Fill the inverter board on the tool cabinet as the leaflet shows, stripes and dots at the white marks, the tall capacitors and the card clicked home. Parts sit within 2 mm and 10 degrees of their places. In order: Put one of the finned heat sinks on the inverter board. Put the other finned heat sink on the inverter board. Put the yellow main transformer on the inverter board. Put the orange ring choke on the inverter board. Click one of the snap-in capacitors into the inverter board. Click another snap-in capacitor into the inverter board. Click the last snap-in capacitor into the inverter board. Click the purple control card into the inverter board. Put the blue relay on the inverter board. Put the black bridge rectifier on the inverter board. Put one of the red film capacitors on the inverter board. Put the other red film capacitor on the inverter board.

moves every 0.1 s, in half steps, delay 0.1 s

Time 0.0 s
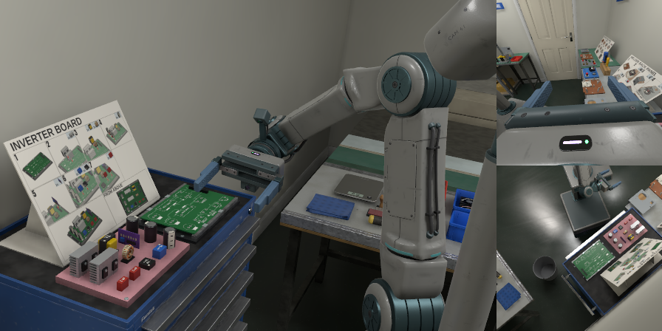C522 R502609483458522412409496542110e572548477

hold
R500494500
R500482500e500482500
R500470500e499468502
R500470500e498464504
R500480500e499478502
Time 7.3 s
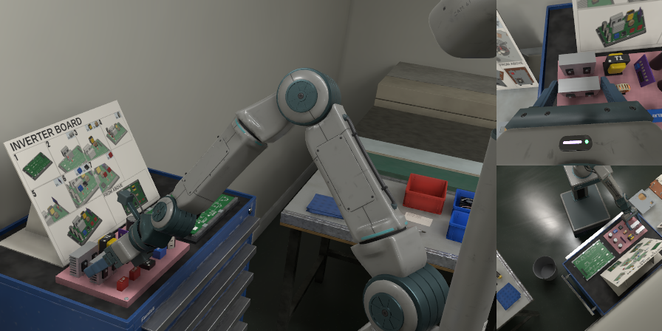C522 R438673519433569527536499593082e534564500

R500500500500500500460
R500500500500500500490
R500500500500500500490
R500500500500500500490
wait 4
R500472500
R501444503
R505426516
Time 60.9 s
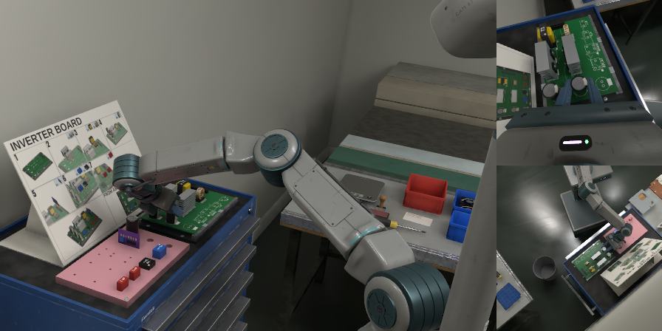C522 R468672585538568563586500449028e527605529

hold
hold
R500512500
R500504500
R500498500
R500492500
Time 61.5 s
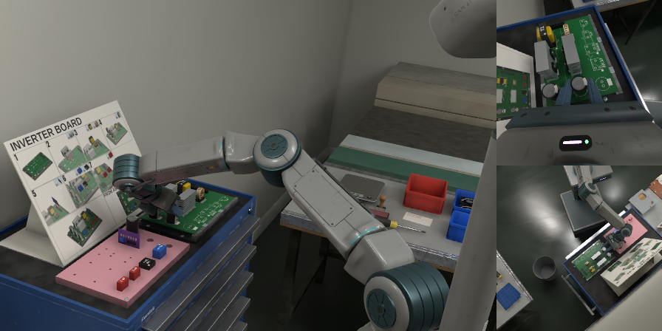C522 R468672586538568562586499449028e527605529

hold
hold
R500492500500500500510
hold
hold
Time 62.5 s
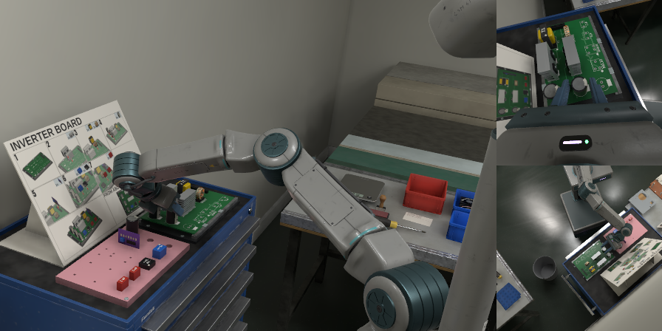C522 R468671586538568562586499449038e527604529

R495452497497488501500
R492452494495478502500e531464504
R485472490494468504503
R483486489491464504500
R484492488492464503500
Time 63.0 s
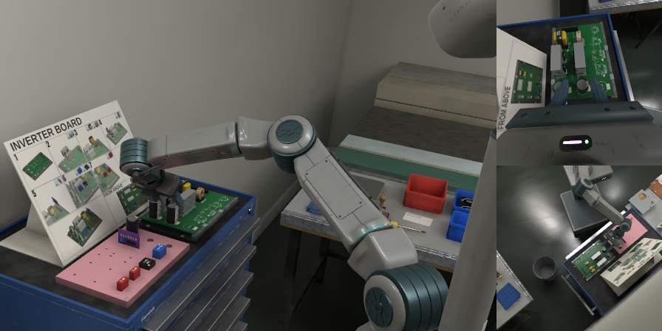C522 R465662584525572565594499466041e533597529

R483496489492464503500
R483500489490464502500
R483498489490462502500
R484500488491462500500
R485502486494464499500
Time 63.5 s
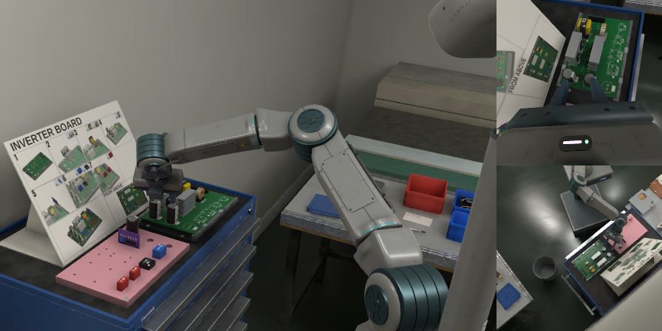C522 R460662581501578563600499500041e543591532

R484502488494464499500e533500514
R484500488496462500500
R484500488496462500500
R483500485497462501500
R483500485500464500500
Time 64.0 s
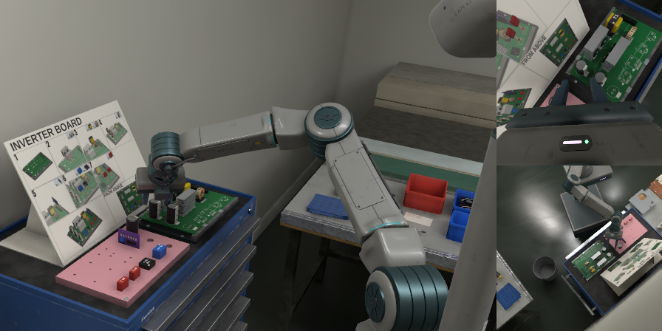C522 R456662577481581556594498534041e551590535

R486500488500464500500
R484500488502462501500
R485500486503462504500
R485500486503462504500e530514515
R485500486504462504500e530518517
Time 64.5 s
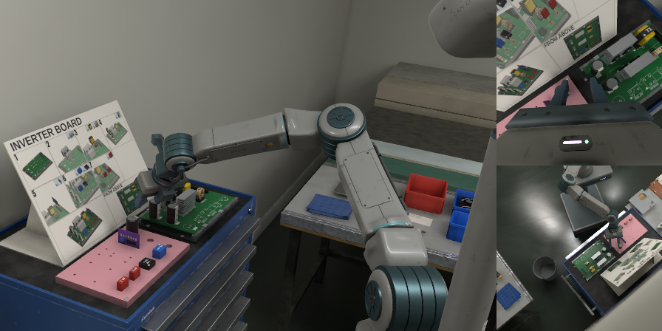C522 R452662573462580547577499564041e558591537

R484500488504464504500
R485498486505464507500
R485498486504464509500
R487498487504464509500
R486502484503464508500
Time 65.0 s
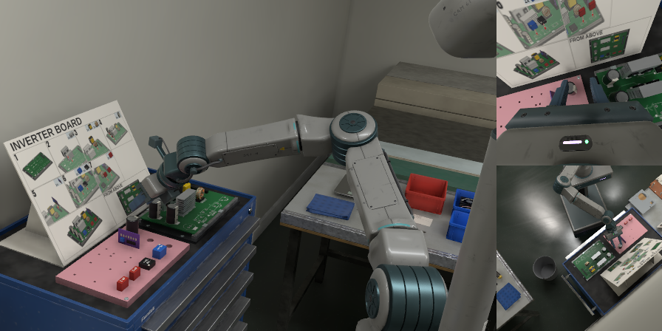C522 R447662569443575534550499586041e565595541

R484506483503464508500
R486508484503464508500
R490516488502470505500
R493522492502480505500
R496516496501490503500
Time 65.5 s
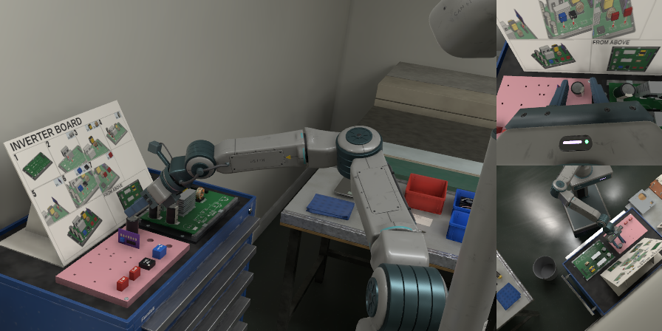C522 R444665565431571516522499598041e570604546

hold
R500500500
hold
R500502500
R499512497500498500500
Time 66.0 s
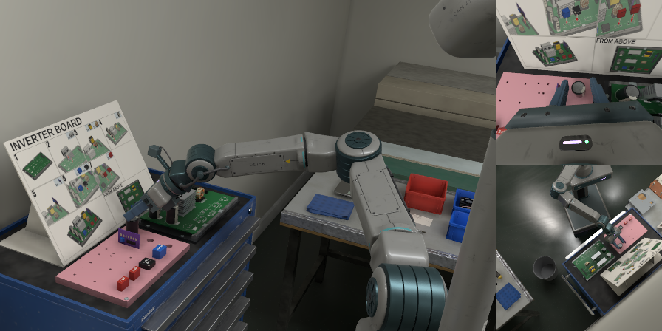C522 R444666565430570514519499598041e570607547

R498526495e497518505
R497534496e497520505
R498532499
R500520500
R500508500
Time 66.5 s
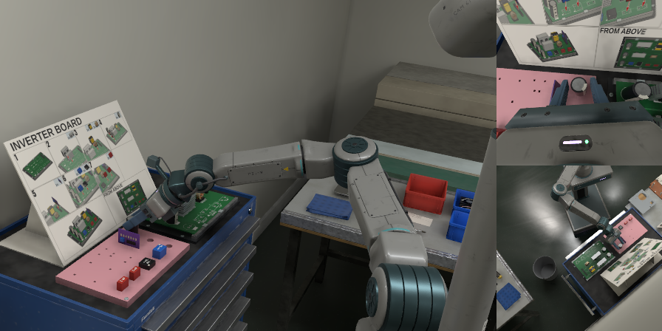C522 R443673564430570514518499598041e570611548

hold
hold
R500500500500500500460
R500500500500500500460
R500500500500500500471
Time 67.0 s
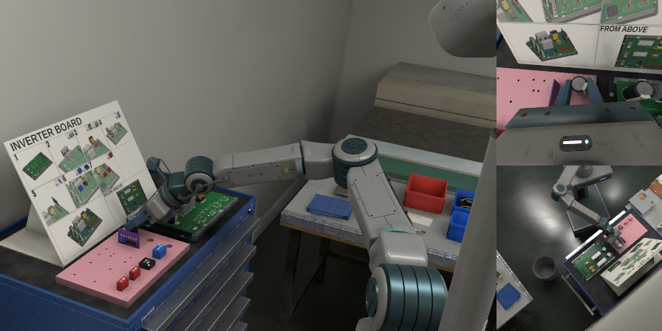C522 R443674564430570514518499598029e569611548

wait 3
R500472500
R503444499500502500500
R513432504500514500500
R523438512500526500500e516440481
R530454517502532501500
